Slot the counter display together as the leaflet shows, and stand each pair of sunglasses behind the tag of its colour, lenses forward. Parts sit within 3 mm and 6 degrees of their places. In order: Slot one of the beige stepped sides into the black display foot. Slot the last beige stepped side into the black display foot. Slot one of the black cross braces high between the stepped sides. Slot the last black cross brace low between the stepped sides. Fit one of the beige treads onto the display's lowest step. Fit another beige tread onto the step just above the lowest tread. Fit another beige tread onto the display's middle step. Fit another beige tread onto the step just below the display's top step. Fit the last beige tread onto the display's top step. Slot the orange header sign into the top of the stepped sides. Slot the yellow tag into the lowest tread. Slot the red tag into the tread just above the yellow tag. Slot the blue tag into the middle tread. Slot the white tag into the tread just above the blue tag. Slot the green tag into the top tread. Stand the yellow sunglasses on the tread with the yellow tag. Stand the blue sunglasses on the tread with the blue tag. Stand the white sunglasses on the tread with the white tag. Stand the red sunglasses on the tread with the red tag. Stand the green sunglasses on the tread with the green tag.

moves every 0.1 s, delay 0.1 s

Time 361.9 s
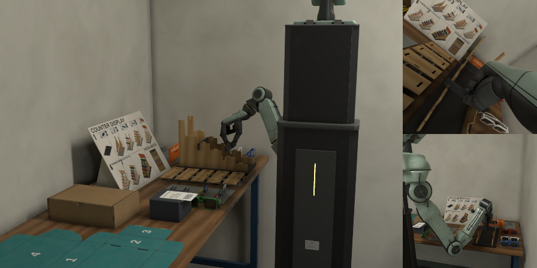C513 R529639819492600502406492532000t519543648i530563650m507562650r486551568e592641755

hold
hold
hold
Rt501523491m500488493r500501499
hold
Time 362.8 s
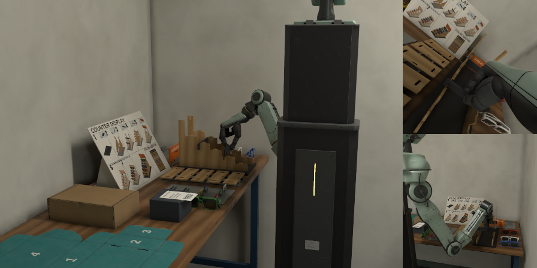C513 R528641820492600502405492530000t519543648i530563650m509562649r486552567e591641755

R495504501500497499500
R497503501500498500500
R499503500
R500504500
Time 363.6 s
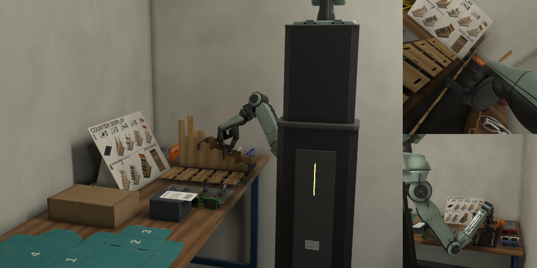C513 R526644820493600502404493527000t519543648i530563650m509562649r486552567e591641755

hold
hold
R500501501497500501500
R500499501494500502500
R501499501
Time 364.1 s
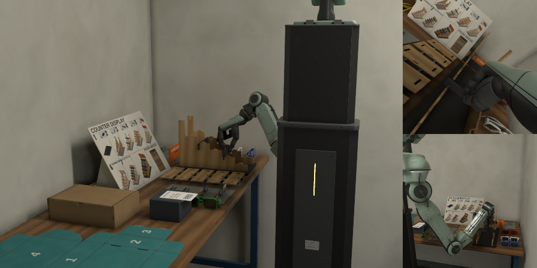C513 R526644821491600497404492527000t519543648i530563650m509562649r486552567e591641756

hold
hold
hold
hold
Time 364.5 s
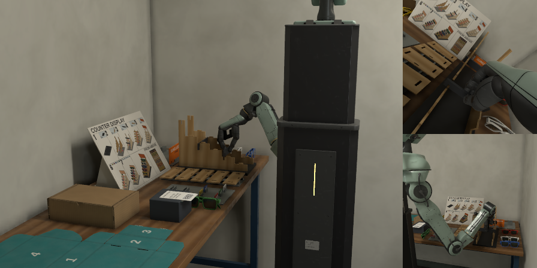C513 R526644821491600497404492527000t519543648i530563650m509562649r486552567e591640757

hold
R500500500500501499500
hold
hold
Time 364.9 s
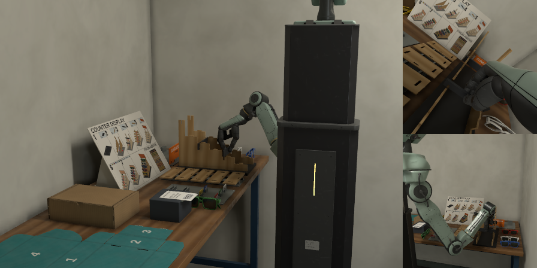C513 R526644821492600497404493528000t519543648i530563650m510562649r486552567e591640757

R500502499503500499500
R500502498505500498500
hold
R500500500
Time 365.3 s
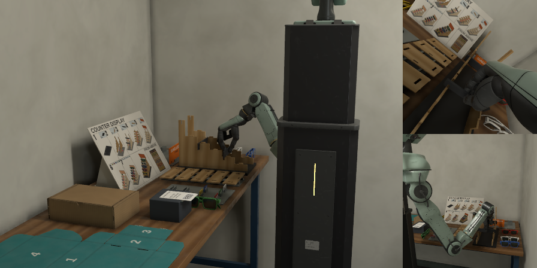C513 R526644820494600501404493528000t519543648i530563650m510562649r486552567e591641755

hold
R500500500
Ri499490496m497487493
hold
hold
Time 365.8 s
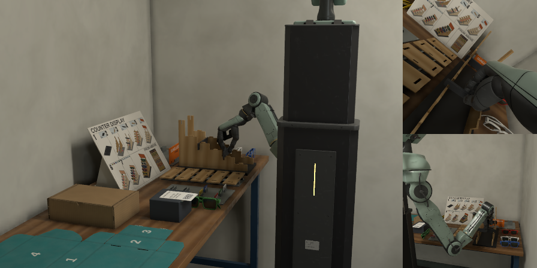C513 R526644820494600501404494528000t519543648i530563650m508562649r486552567e591641755

R500504500500501500500
R500507500500502500500
R500506500
R500504500
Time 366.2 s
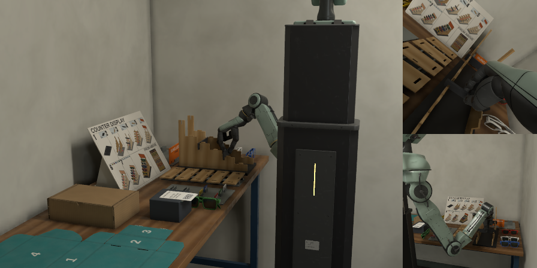C513 R526646820494600501405494529000t519543648i531563650m507562650r486552567e591642753

R500504500
R500504500
R500503499
hold
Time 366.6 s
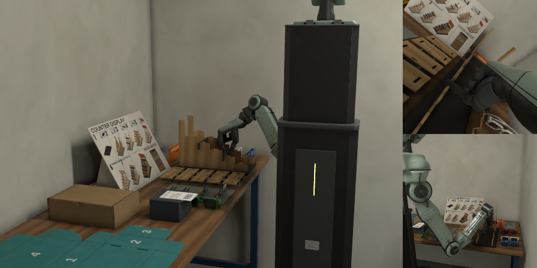C513 R526648820494600501405494530000t519543648i531563650m507562649r486552567e592642753

hold
R500500500
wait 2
R500504500
R500507500
R500509500499500501500
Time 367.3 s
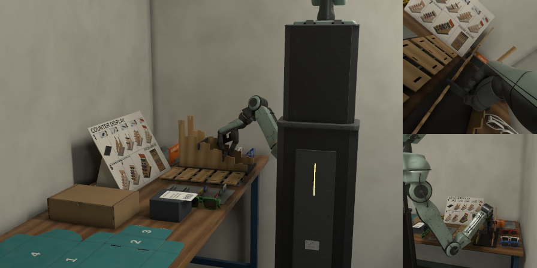C513 R526649820494600501405494529000t519543648i531563650m507562649r486552567e592642752

R500508501
hold
hold
hold
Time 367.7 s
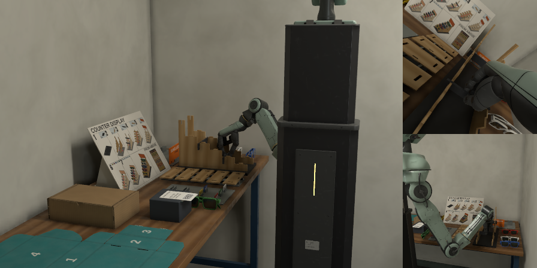C513 R526651820493600501405493529000t519543648i531563650m507562649r486552567e592643751

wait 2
R501502500t501512497i498495498m500493497
R501501500t501500500i500499500m500499500
Rt500499500i500501500m500501500
R500501500
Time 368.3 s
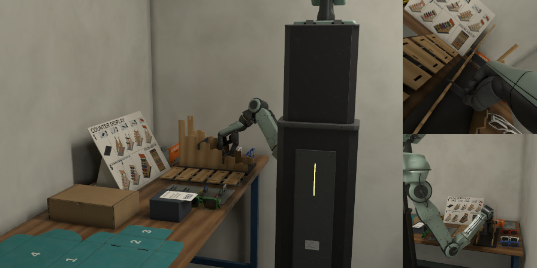C513 R526651820493600501405493529003t519541649i531564650m507563650r486552567e592643751

Rt500500499i500501499m500501499
Rt500499500i500501500
Rt500496500i500506500m500505500r500500501
Rt500493500i500510500m500511500r500498505
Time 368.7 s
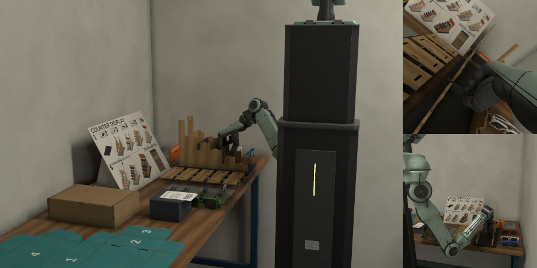C513 R526651820493600501405493530007t519540648i531566650m507565649r486552567e592643751

Rm501510500r500499506
Rt500498500r500499506
R501497500t501500500i500503500m501503500r500499506
R501485500t501497501i500505501m500505501r500498505
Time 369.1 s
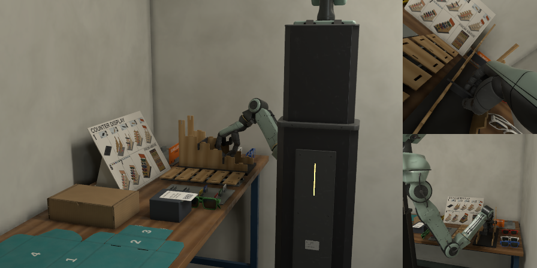C513 R526651820493600500405493530021t519534648i531575649m508575649r486551574e592643751

R502473497t500493500i500508500m500508500r500498505
R509468484500501499500t500490500i500510500m500510500
R516470469499501498500t500489500i500511500m500511500
R516481456499501497500t500489500i500511500m500511500
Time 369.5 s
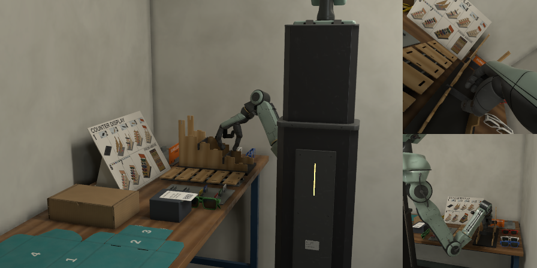C513 R530638813494600501405494531041t519525649i531586650m508586650r487548580e592642753

R511495449t500490500i500510500m500510500
R505505446499500498500t500495500
R501511446499500497500
R498515446
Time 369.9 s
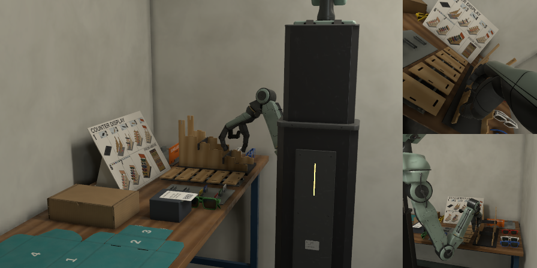C513 R533638794497600501405497531059t519517649i531595650m508595650r487548580e594646743

R497517447499500498500
R497520450
R497524455499500499500
R499527472
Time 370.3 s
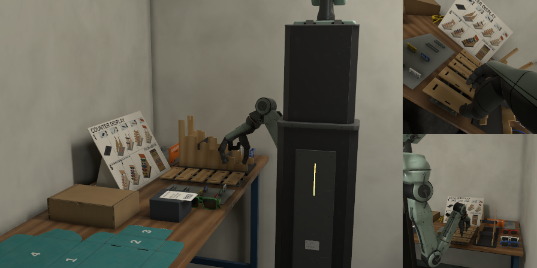C513 R532647769500600501405500532060t519517649i531595650m508596650r487548580e606650720

R500527489
R500518498
R500506500
R500500500500500500500
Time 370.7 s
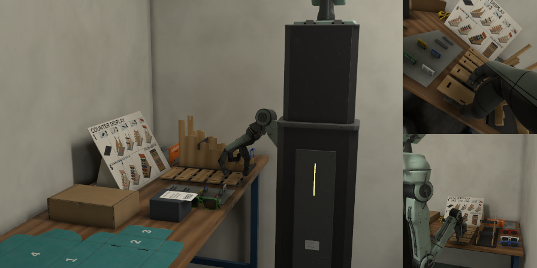C513 R532655766500600500405500532060t519517649i531595650m508596650r487548580e612650714

hold
R500500500
hold
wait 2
R500508500
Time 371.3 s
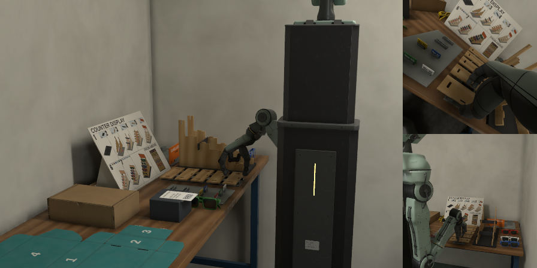C513 R532655766500600500405500532060t519517649i531595650m508596650r487548580e612650714

R501514501
R503510500
R505503498
R507501497
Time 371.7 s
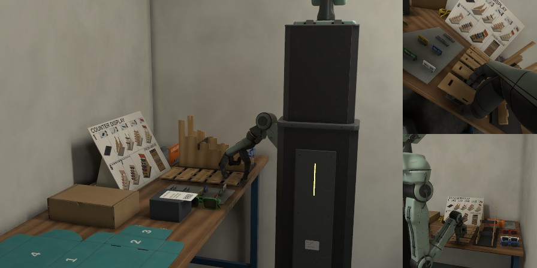C513 R533659765500600500405500532060t519517649i531596650m508596650r487548580e615650711

R506500498
R503501500
R500503500
R499505500
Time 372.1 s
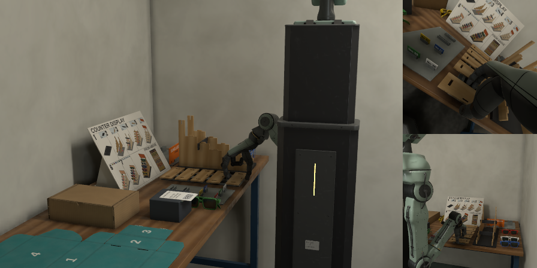C513 R535660765500600500405500532060t519517649i531596650m508596650r487548580e616650710

R500505500
R500503500
hold
hold
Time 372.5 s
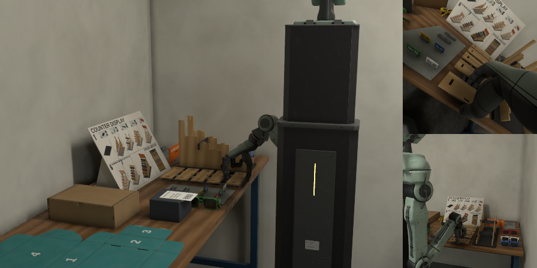C513 R535661765500600500405500532060t519517649i531596650m508596649r487548580e617650709

Rt500504500i500498500m500499500
Rt500507500i500495500m500496500
hold
Rt500505500i500495500m500496500
Rt500499500i499500500m500500501
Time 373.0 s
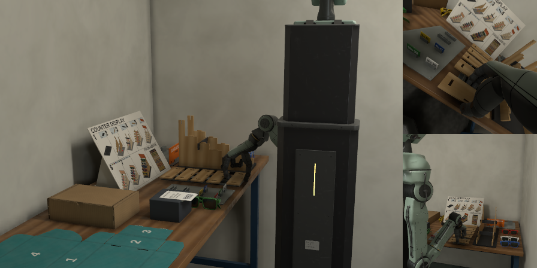C513 R535661765500600500405500532051t519522649i531592650m508593649r487548580e617650709

Rt501508499i499496500m500497500r500500499
Rt502518497i499492499m500492498r500500496
Rt502526494i499487498m500489497
Rm500489497r500500496
Rt502525494i499486498m500488497r500500497
